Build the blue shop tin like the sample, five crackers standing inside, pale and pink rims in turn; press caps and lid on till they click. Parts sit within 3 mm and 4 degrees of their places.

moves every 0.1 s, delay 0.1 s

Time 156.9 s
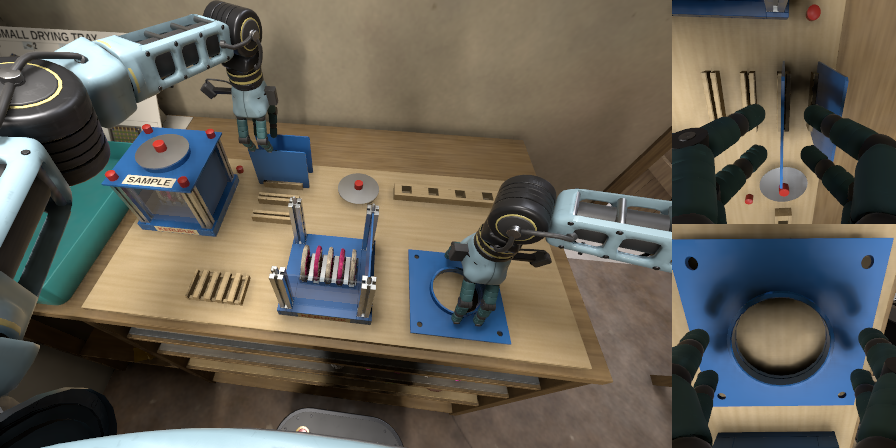C554 R560629311500600500489500401112t519436631i519564631m481564631r481436631e617550267 L461605386501600506511494599028t519522631i519478631m481478631r481522631e430543312 E507554

L501508499500501500500t500496500i500506499m500505500r500495500
L502516499
L502522499500502500500t500496500i500506500m500505500
L501524499t500496500i500505500m500505500r500495500
L500520499t500496500i500504500m500505500r500495500
L500515499t500496500i500505500m500505500
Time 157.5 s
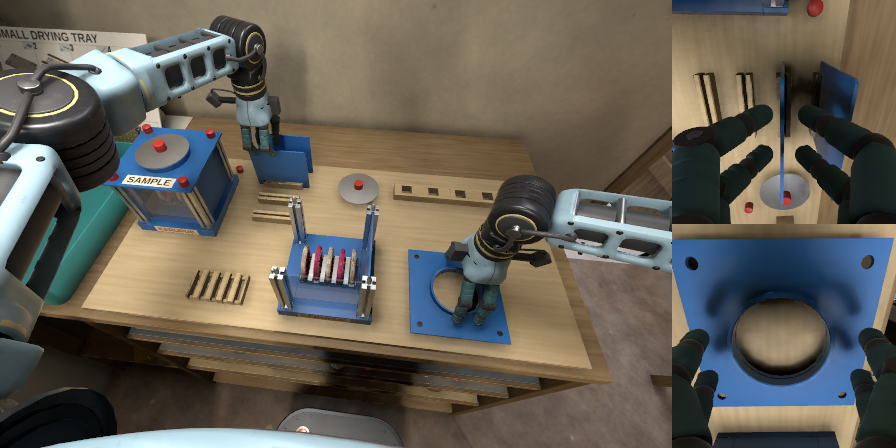C554 R559629311500600500489500401112t519436631i519564631m481564631r481436631e617550267 L462611386501600506512494599017t519517631i519484631m481484631r481517631e432546312 E507554

Lt500496500i500505500m500505500r500495500
Lt500496500i500505500m500505500r500495500
Lt500496500i500505500m500505500
Lt500496500i500505500m500505500r500495500
Lt500496500i500505500m500505500r500495500
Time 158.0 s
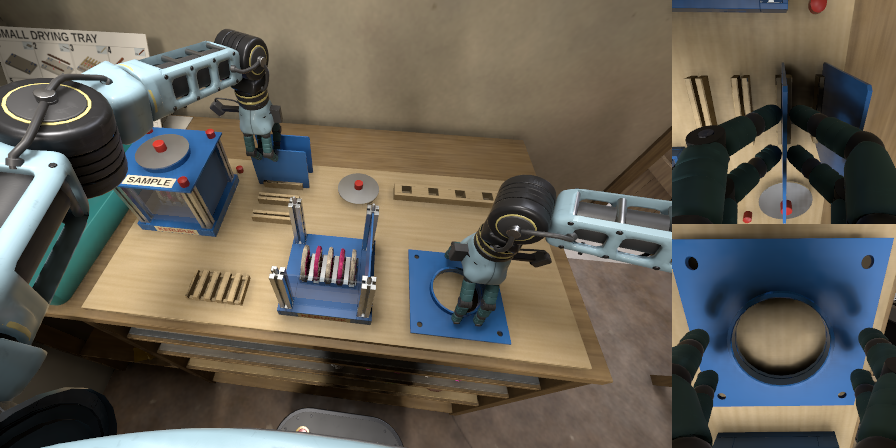C554 R559629311500600500489500401112t519436631i519564631m481564631r481436631e617550267 L462615386501600506513494599004t519511631i519491631m481491631r481510631e432548312 E507554

Lt500496500i500500499m500501500r500501500
Lt500496498i500507496m500507496r500493496
L500498498t500489494i500519489m500519489r500481489
L500490498t500483490i500529482m500529481r500471482
L499477497t500482489i500530480m500529480r500470481
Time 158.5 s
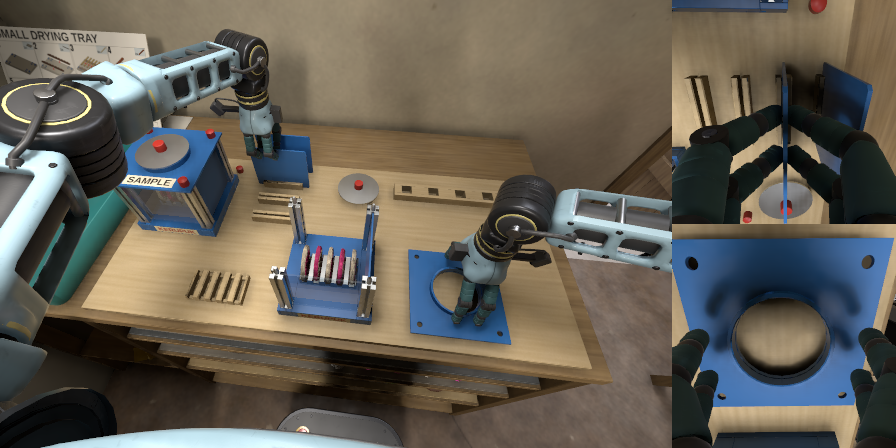C554 R560629311500600500489500401112t519436631i519564631m481564631r481436631e617550267 L462615386501600506513494599000t519507630i519494630m481494631r481508630e432548312 E507554

L499459495t500483490i500529481
L499444493500501500500
L501431489500504500500e493465494
L502424484500508500500
L505423475499515500500
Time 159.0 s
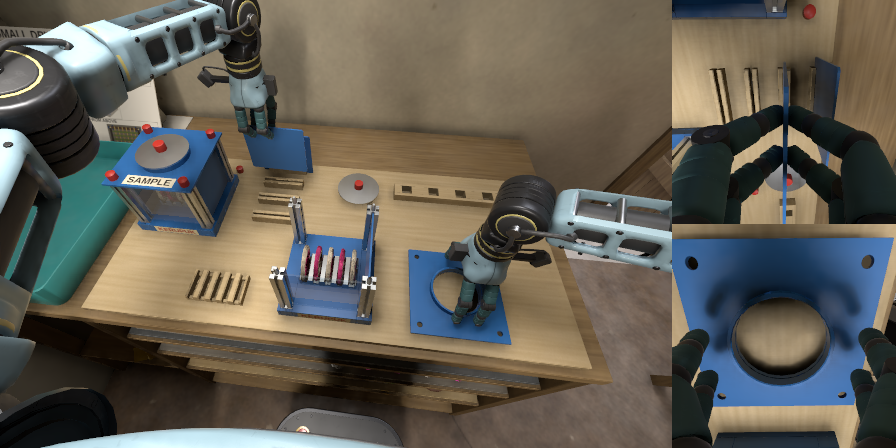C554 R560629311500600500489500401112t519436631i519564631m481564631r481436631e617550267 L462596384501600506515494599000t519507630i519495630m481494630r481507630e429540311 E507554

L508426467499522500500
L512436458498530500500
L515447451498536501500
L516462448498541501500
L517473447498543501500
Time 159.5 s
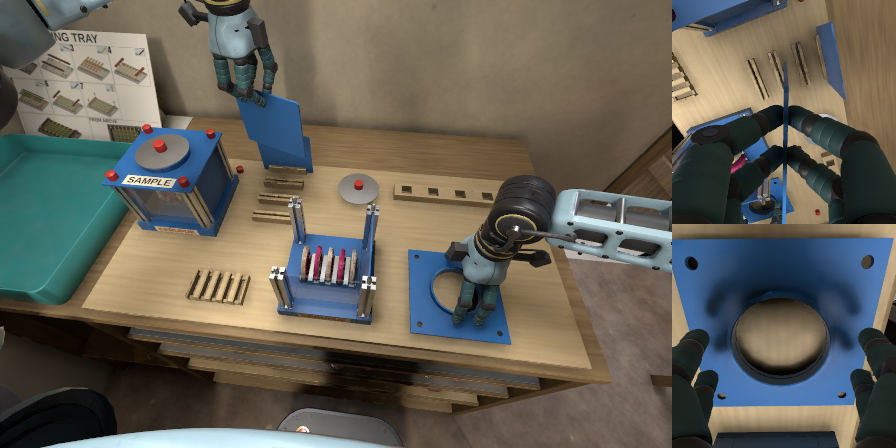C554 R560629311500600500489500401112t519436631i519564631m481564631r481436631e617550267 L466570370502600505548495587000t519507630i519495630m481494630r481507630e422526306 E507554

L517482447497544501500
L517486447497544502500
L518488447497544502500
L518490447498543502500
L518493447498543502500e494495495
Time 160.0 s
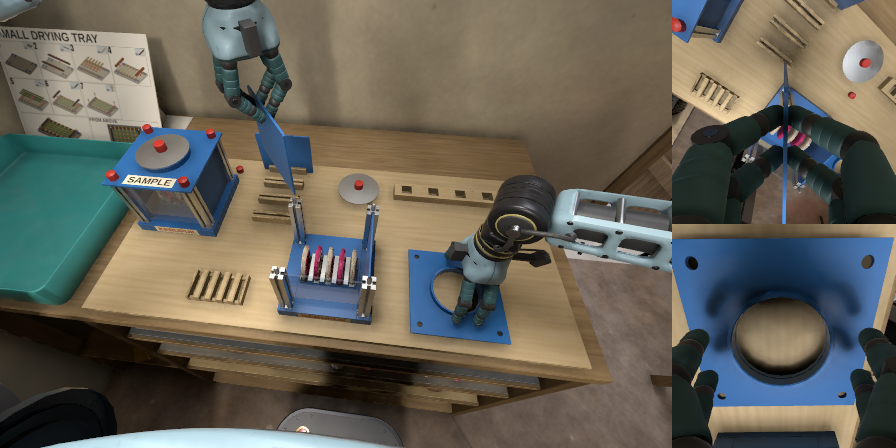C554 R560629312500600500489500401112t519436631i519564631m481564631r481436631e617550267 L473563349501600502590498544000t519507630i519495630m481494630r481507630e414523302 E507554

L518499449498542502500e495497496
L516515455498538501500e495503499
L512531464499530501500
L507539476499520500500
L504536487499511500500
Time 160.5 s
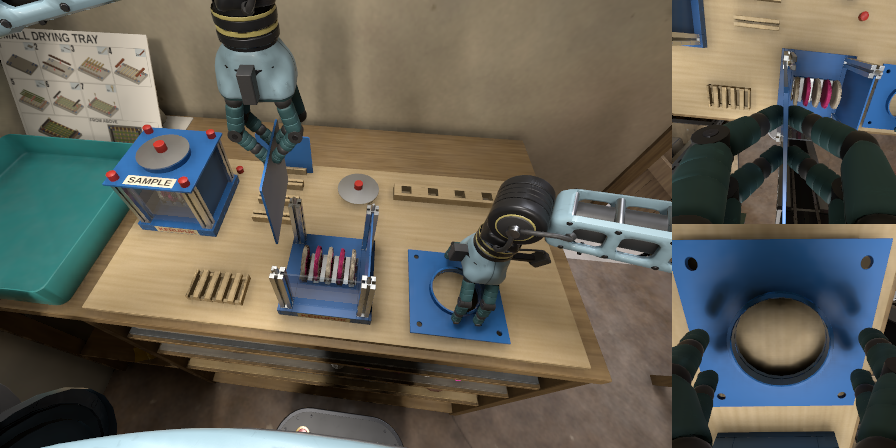C554 R559629312500600500489500401112t519436631i519564631m481564631r481436631e617551267 L480567332499600501600501494000t519507630i519495630m481494630r481507630e411523300 E507554

L501524494
L500512497
hold
hold
hold
hold
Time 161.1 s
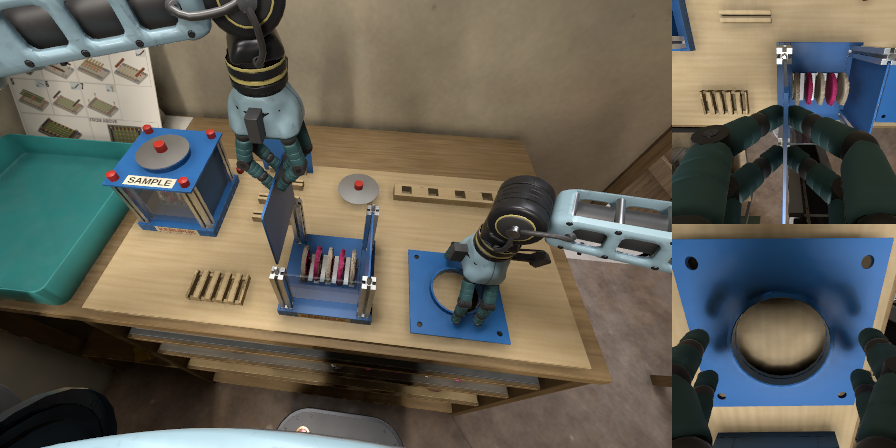C554 R559629312500600500489500401112t519436631i519564631m481564631r481436631e617551267 L480575330499600500599501488000t519507630i519495630m481494630r481507630e410527301 E507554

L499506499499500500500
L499513499
L499519499499499500500
L499523499
L499530499
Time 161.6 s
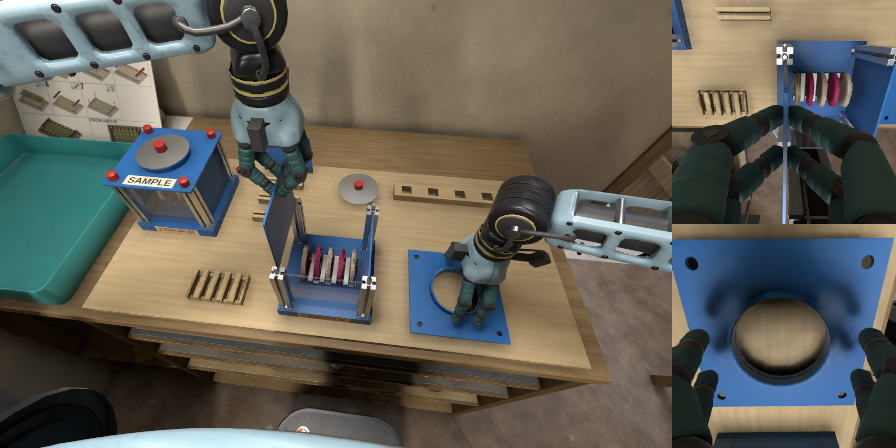C554 R560629312500600500489500401112t519436631i519564631m481564631r481436631e617551267 L480580330499600499599501488000t519507630i519495630m481494630r481507630e410528302 E507554

L499539499
L499545499
L499549499e501517505
L500549499e502516505
L500546499
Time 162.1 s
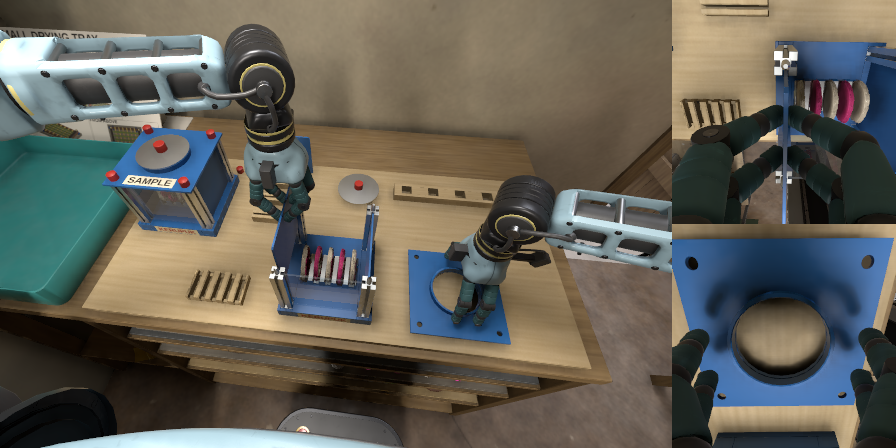C554 R560629312500600500489500401112t519436631i519564631m481564631r481436631e617551267 L480596330499600498599501488000t519507630i519495630m481494630r481507630e409534303 E507554

L500538498
L499529498
L499517498
L499508499
hold
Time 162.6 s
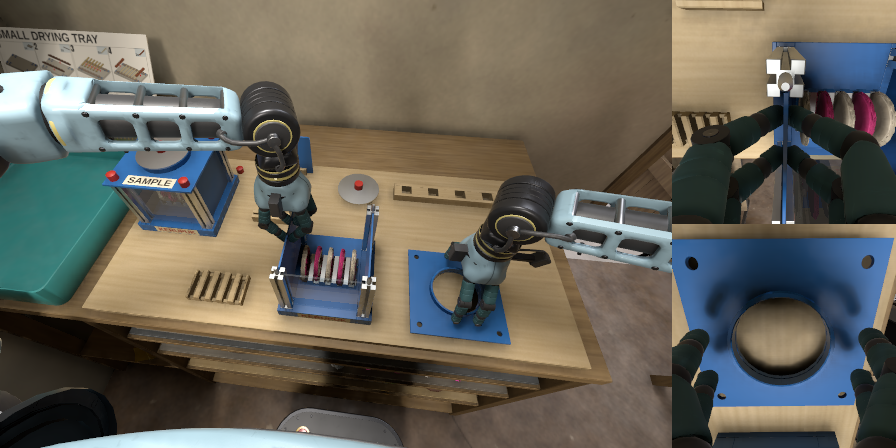C554 R560629312500600500489500401112t519436631i519564631m481564631r481436631e617551267 L480610330499600499599501488000t519507630i519495630m481494630r481507630e410540305 E507554

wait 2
Lt500487493i500522487m500523486r500478487
Lt500496498i500508496m500508496r500492496
Lt500501500i500499500m500499500r500501500
Lt500503500i500497500m500497500r500503500
Lt500504500i500495500m500495500r500505500
Lt500514501i500485500m500484500r500513500
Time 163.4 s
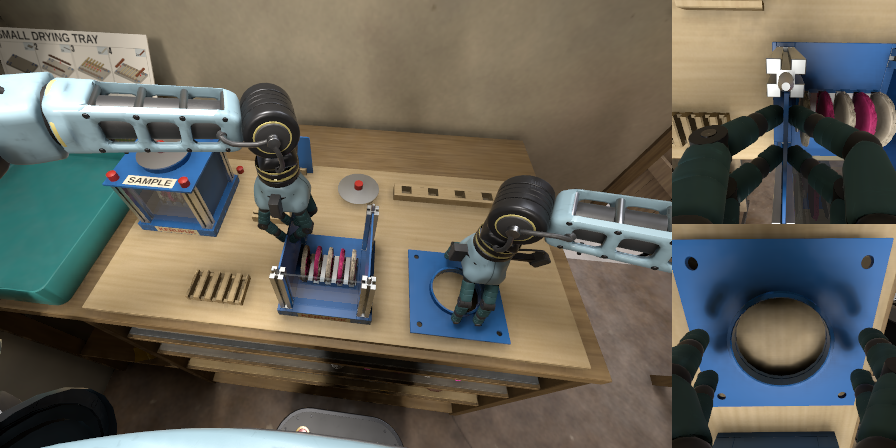C554 R560629312500600500489500401112t519436631i519564631m481564631r481436631e617551267 L480610330499600499599501488001t519510630i519492630m481492631r481510631e410540305 E507554

Lt500512501m500486500
Lt500507500m500490500r500508500
Lt500502500i500496500
Lm500499500
hold
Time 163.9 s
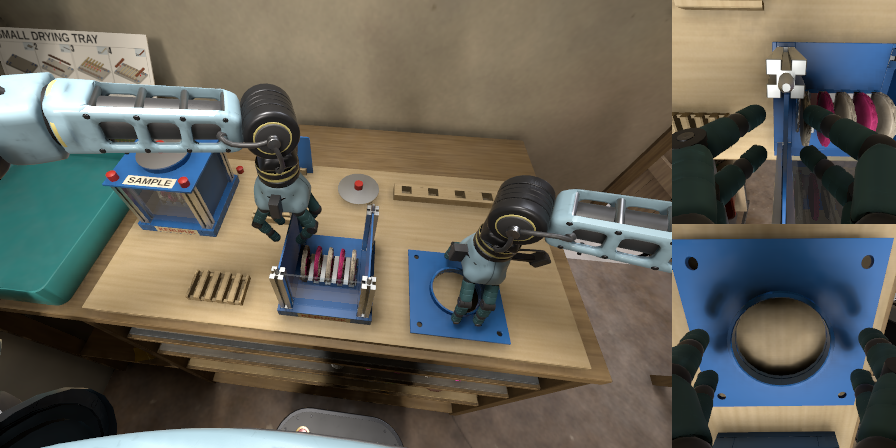C554 R560629312500600500489500401112t519436631i519564631m481564631r481436631e617551267 L480610330499600499599501488027t519522631i519478631m481478631r481522631e410540305 E507554

L500498499
L500494499
L500485499
L499474500
L497459506500496499500
L495450515500490498500
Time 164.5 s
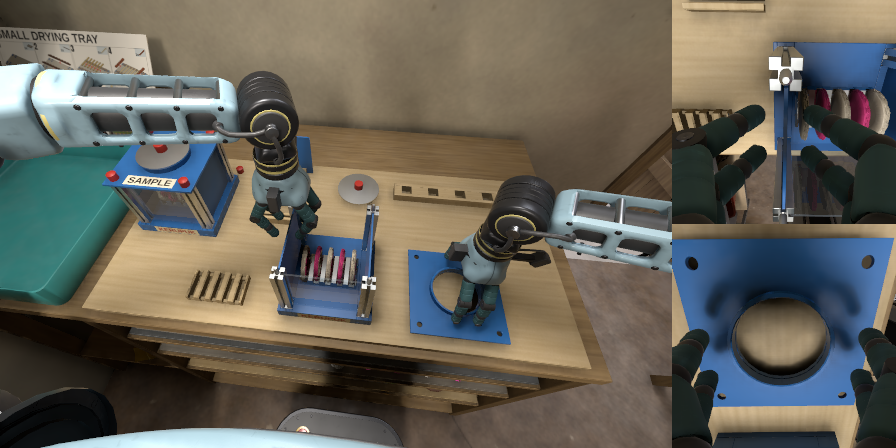C554 R560629312500600500489500401112t519436631i519564631m481564631r481436631e617551267 L480605330499600499599501489028t519522631i519478631m481478631r481522631e410538304 E507554

L491456531500479496500
L487470546501469494500
L484490558502461493500e504499502
L482505563502458493500
L482513565503457494500
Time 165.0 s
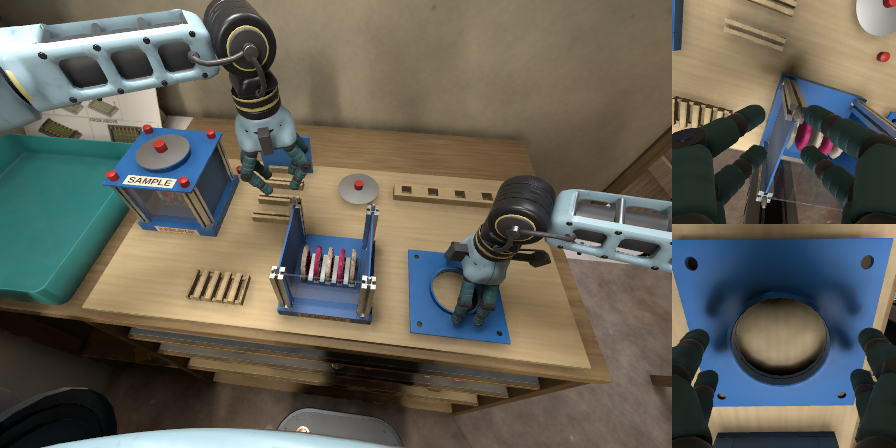C554 R560629312500600500489500401112t519436631i519564631m481564631r481436631e617550267 L476592348507600501595493530028t519522631i519478631m481478631r481522631e409535303 E507554

L482516565505456494500
L482518564506456495500
L482518563507456495500
L482518564507457496500
L483518564508457497500
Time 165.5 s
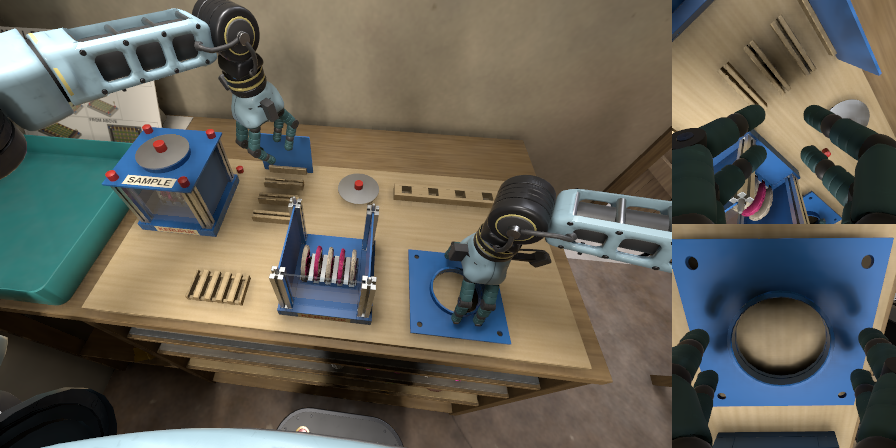C554 R560629311500600500489500401112t519436631i519564631m481564631r481436631e617550267 L470598372511599511565485574028t519522631i519478631m481478631r481522631e414538306 E507554

L484518560508459498500
L486516555508462499500
L489512544507469499500
L492509533506477500500
L495506519504486500500
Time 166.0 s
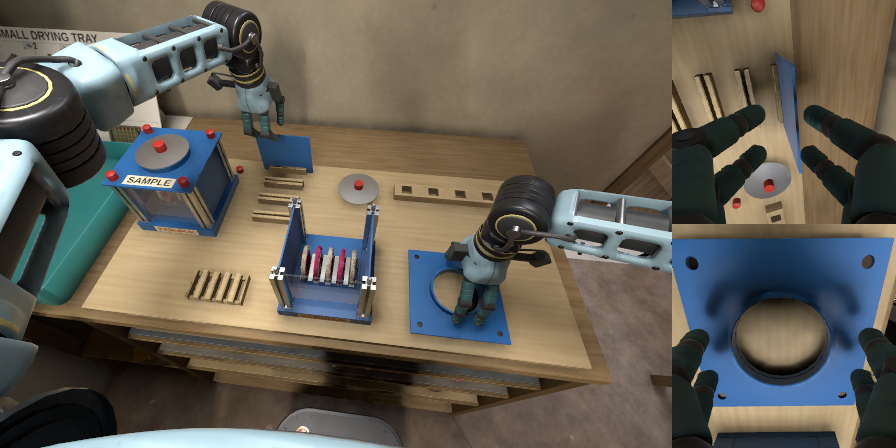C554 R559629311500600500489500401112t519436631i519564631m481564631r481436631e617550267 L464604395505597523519476595028t519522631i519478631m481478631r481522631e429544311 E507554

L497503509
hold
hold
hold
hold
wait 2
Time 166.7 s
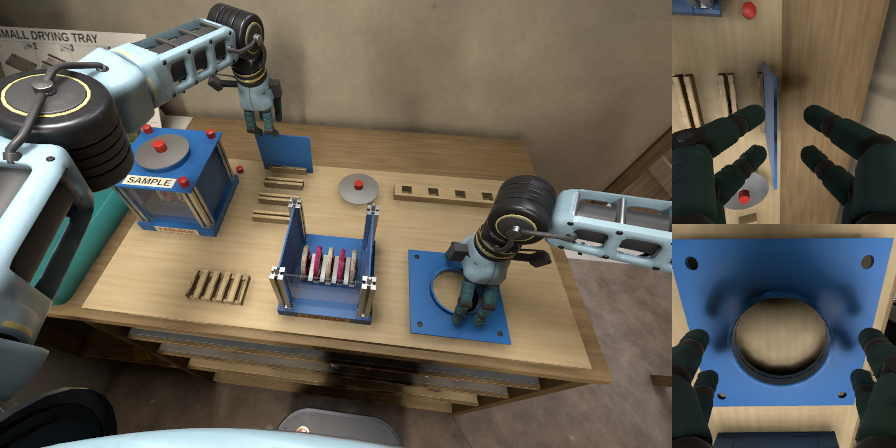C554 R559629311500600500489500401112t519436631i519564631m481564631r481436631e617550267 L463605399503597526511474596028t519522631i519478631m481478631r481522631e435546313 E507554

L500499497
L499499496
hold
hold
hold
hold
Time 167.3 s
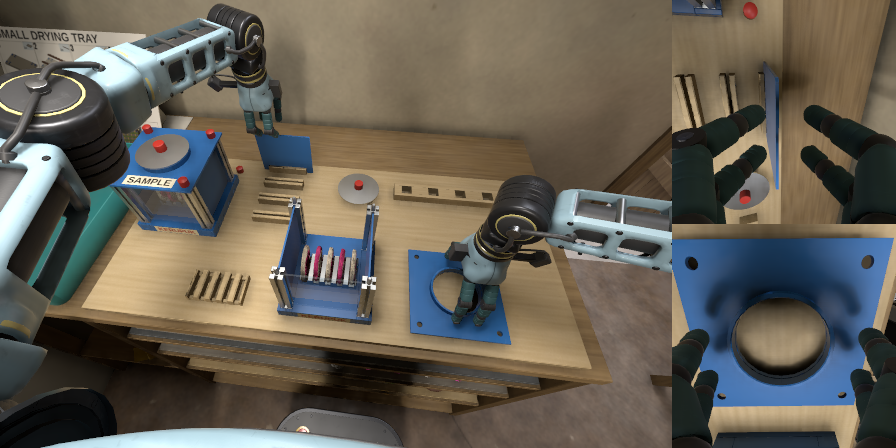C554 R559629311500600500489500401112t519436631i519564631m481564631r481436631e617550267 L463605399503596526511474596028t519522631i519478631m481478631r481522631e434546313 E507554

L501507498t500496500i500504500m500505500r500496500
L502516498501501500500
L502523498t500496500r500496500
L502524499t500496500i500504500m500505500r500496500
L501520499t500496500m500505500r500496500
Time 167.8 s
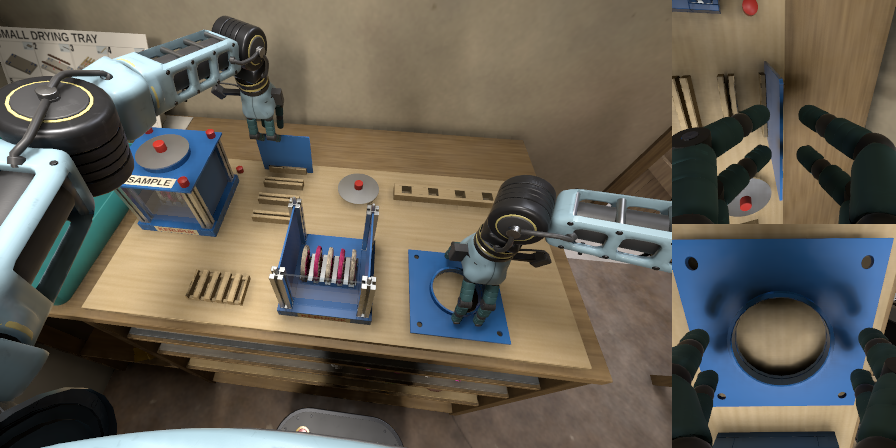C554 R559629311500600500489500401112t519436631i519564631m481564631r481436631e617550267 L463610399503596527511473596020t519518631i519482631m481482631r481518631e434548313 E507554

L500514499t500496500i500504500r500496500
Lt500496500i500504500m500505500r500496500
L499503498t500496500m500505500r500496500
Lt500496500i500504500m500505500r500496500
Lt500496500i500504500m500505500r500496500
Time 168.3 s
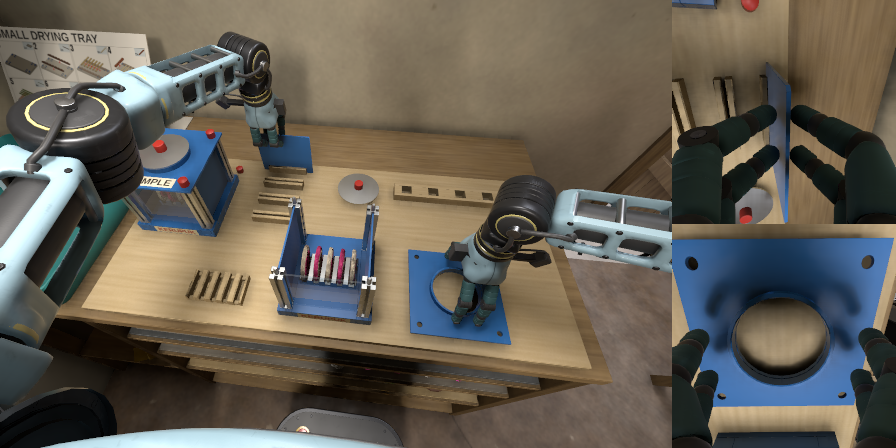C554 R559629311500600500489500401112t519436631i519564631m481564631r481436631e617550267 L463615399503596527512473596008t519512631i519487631m481489631r481512631e435551313 E507554

Lt500496500m500505500r500496500
Lt500496500i500504500m500505500r500496500
Lt500501500i500504500m500500499r500501500
L499498498m500499499r500501500
L499489497t500495498i500504498m500508497r500494498
L500476495t500486494i500515492m500520491r500481491
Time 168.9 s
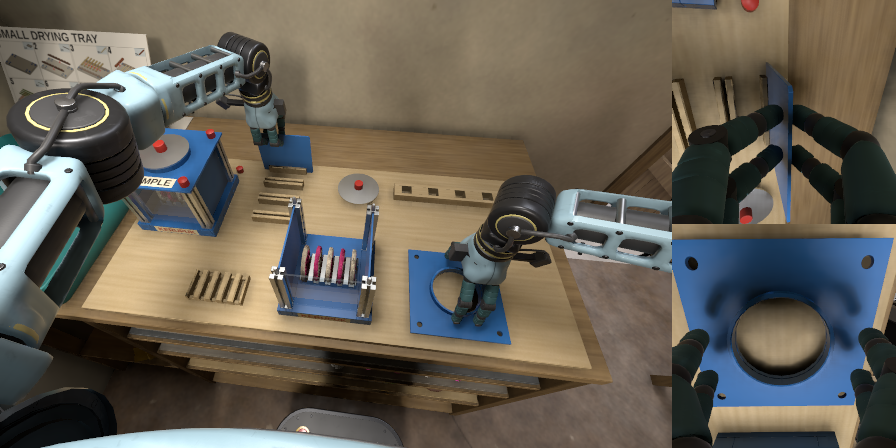C554 R559629311500600500489500401112t519436631i519564631m481564631r481436631e617550267 L463615399503596527512473596001t519510631i519492631m481492631r481510631e435551313 E507554

L503459488499500500500t500480490i500524485m500529483r500472484
L508446479498500500500t500480488i500527482m500530480r500471481
L516442465496500500500t500481489r500471481e479463492
L523442452495500500500
L528445443493500500500i500527482
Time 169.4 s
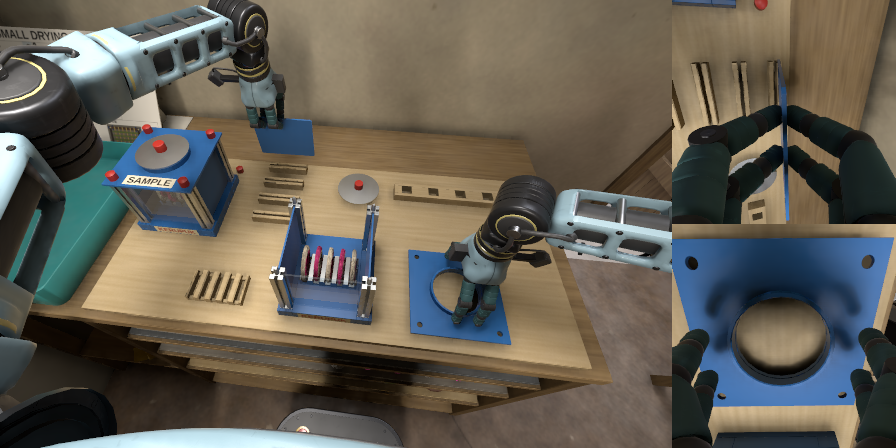C554 R560629311500600500489500401112t519436631i519564631m481564631r481436631e617550266 L467598392503597525512475596000t519506630i519493630m481495631r481507630e429542311 E507554

L530446439492500501500m500530480
L531447438492500501500
L532447438492500501500
L532447438492500500500
L532448438492500500500
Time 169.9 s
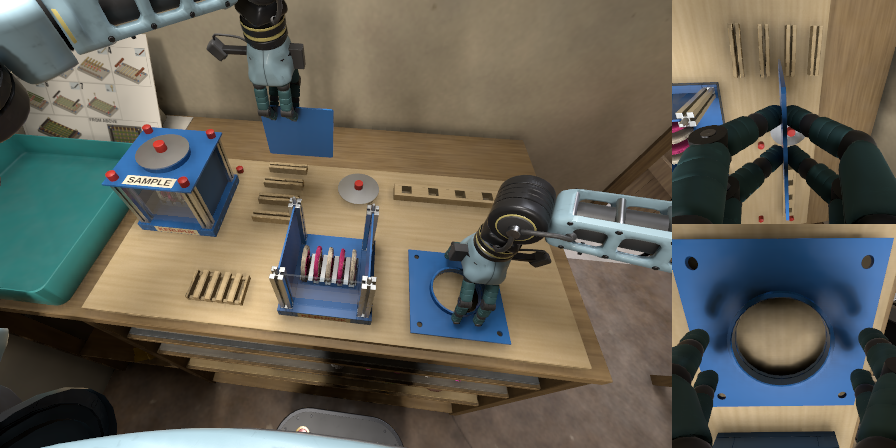C554 R560629311500600500489500401112t519436631i519564631m481564631r481436631e617550267 L479577369502599516512483598000t519506630i519493630m481495631r481507630e422528307 E507554

L533454436491500500500
L533466435491500501500
L529494443492500501500e508490498
L522522456494501501500e504501502
L513537473495500500500e500509504
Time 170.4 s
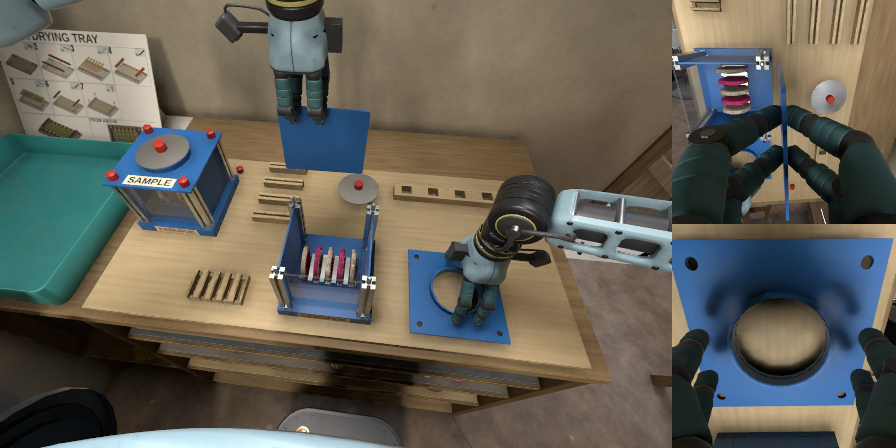C554 R559629312500600500489500401112t519436631i519564631m481564631r481436631e617551267 L492564345501600507512493599000t519506630i519493630m481495631r481507630e424519304 E507554

L506537485
L501525493498500499500
hold
hold
hold
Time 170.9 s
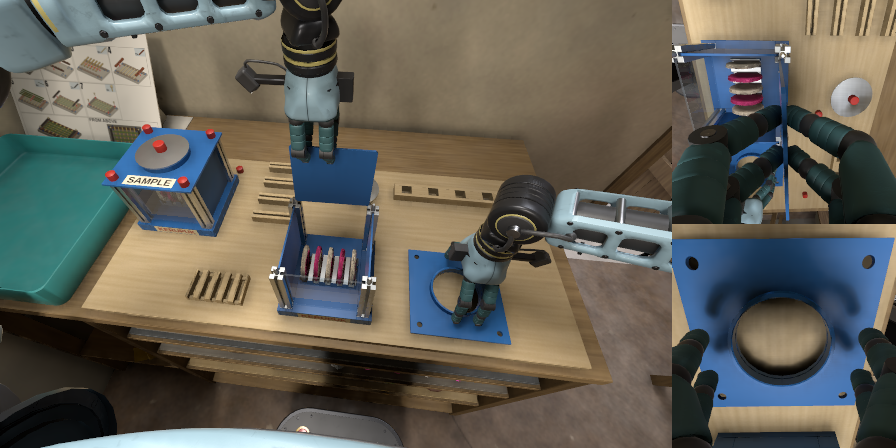C554 R559629311500600500489500401112t519436631i519564631m481564631r481436631e617550267 L494575340501600503512496599000t519506630i519493630m481495631r481507630e424522305 E507554

Lt500483491m500530479
hold
hold
hold
L499499500
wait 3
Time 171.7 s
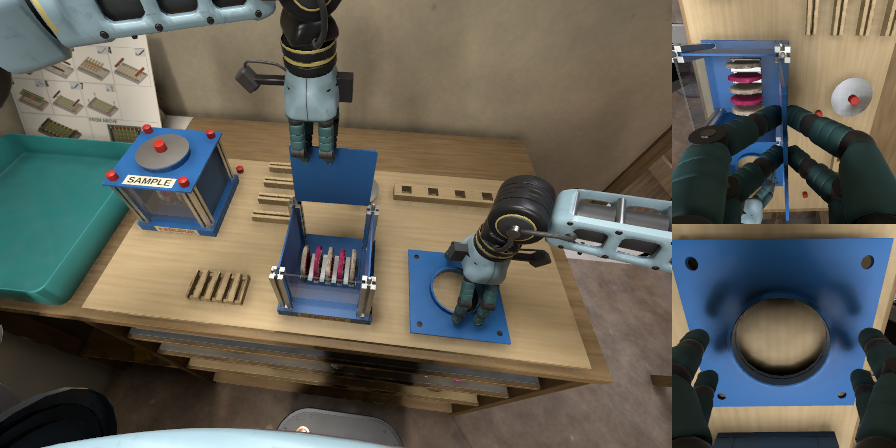C554 R559629312500600500489500401112t519436631i519564631m481564631r481436631e617550267 L494575340501600503512497599000t519506630i519493630m481495631r481507630e424522305 E507554

L499503499501502499500
L499508499502503499500
L499513499
L499518499501502499500
L499527500
L499536500
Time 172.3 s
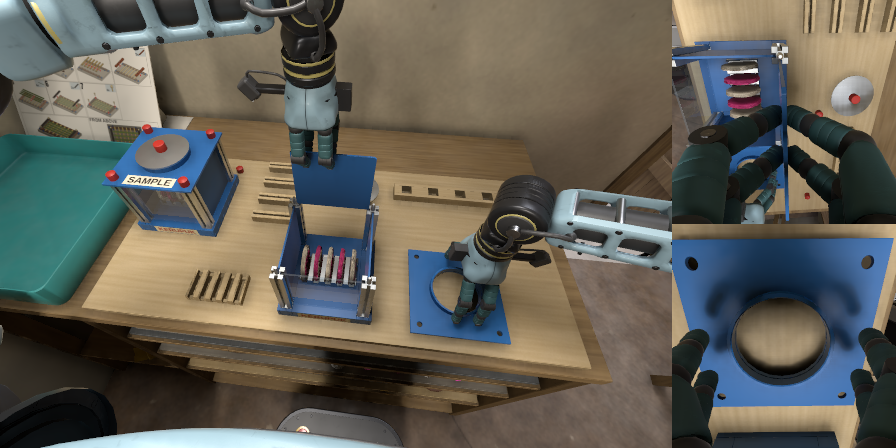C554 R559629312500600500489500401112t519436631i519564631m481564631r481436631e617550267 L494579340502600505515495599000t519506630i519493630m481495631r481507630e423524306 E507554

L499545499
L499550499
L499553499
L499552498
L499544498
